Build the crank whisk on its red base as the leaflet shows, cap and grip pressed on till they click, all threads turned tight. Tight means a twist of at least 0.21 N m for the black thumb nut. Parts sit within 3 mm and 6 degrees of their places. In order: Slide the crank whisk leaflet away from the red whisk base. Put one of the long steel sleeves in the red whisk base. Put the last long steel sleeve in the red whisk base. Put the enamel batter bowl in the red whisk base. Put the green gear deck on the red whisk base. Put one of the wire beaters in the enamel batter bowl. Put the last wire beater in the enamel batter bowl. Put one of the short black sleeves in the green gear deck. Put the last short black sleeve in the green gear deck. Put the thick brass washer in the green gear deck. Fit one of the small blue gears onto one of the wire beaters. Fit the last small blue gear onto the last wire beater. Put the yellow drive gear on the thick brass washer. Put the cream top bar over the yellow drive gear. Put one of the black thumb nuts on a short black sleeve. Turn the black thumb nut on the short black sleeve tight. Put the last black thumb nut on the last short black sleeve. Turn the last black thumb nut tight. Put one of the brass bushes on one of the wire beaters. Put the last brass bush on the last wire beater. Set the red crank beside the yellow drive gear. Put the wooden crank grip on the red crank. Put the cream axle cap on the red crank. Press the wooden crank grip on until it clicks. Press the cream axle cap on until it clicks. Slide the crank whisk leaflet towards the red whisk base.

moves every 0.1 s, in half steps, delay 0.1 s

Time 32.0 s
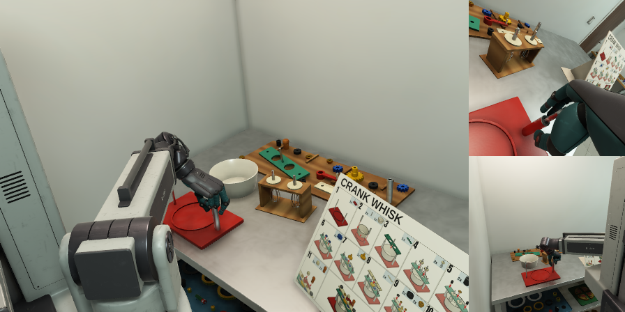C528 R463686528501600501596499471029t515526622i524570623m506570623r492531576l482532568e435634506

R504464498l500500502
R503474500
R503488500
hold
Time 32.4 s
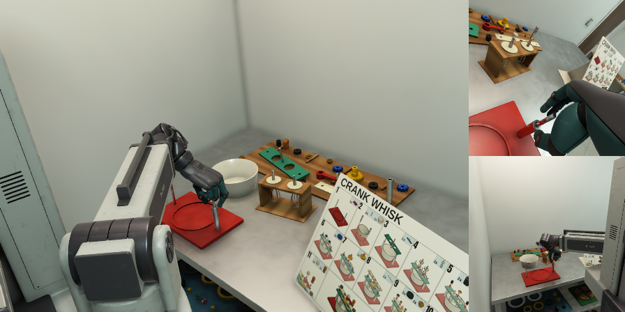C528 R463680527501600502596499471029t515526622i524570623m506570623r491531578l482532570e435629506

R503500500
Rt500499500i500501500m500501500
R503486500t500498500m500502500
R503466500
R504442498i500501500m500501500
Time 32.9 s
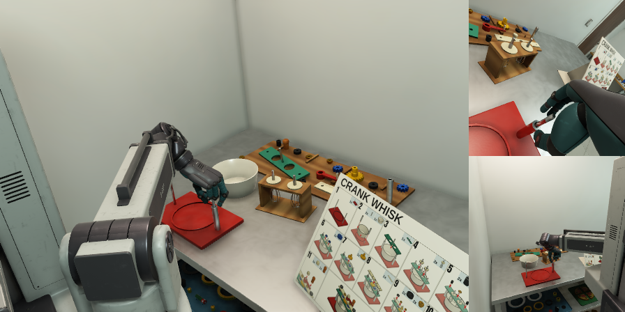C528 R463679527501600501596499471031t515525622i524571623m506571623r491531578l482532570e435628506

R506422499500498500500
R517422501500496500500
R537436505500496500500
R563462508500494500500
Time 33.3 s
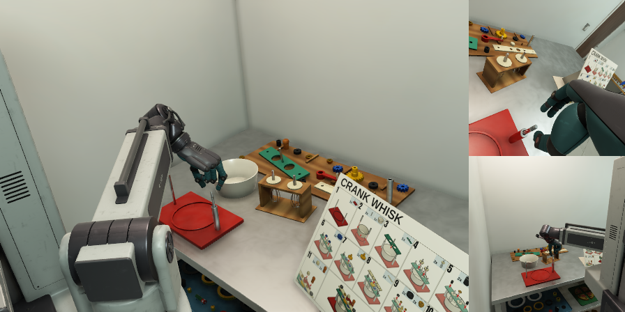C528 R464664528501600502596499472033t515524622i524571623m506572623r491531578l482532570e436616506

R586488511500494500500
R601508513500494500500
R607516515500492500500
R608518514500492500500
